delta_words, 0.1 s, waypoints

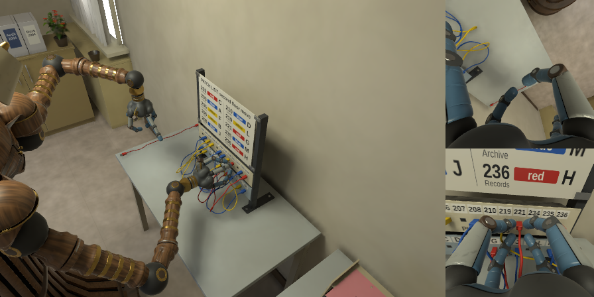R 35 1065 1095, 83 1 56, 41 65 -63, 32, tips 0 -24 179, 24 0 179, 0 27 179, -26 0 179. L -392 969 1273, 0 100 0, -70 0 -71, 21, tips 0 20 162, 146 0 158, 0 -20 163, -146 0 158. Base. Camera 2049, 1 65 76, 100 -2 0

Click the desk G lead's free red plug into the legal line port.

R left 1 tipaway 0 open 2t500497500i503500500m500501500r496500501 L left 1 down 1 tipaway 0 close 1t500500500i499500500m500500500r500500500 B500500500
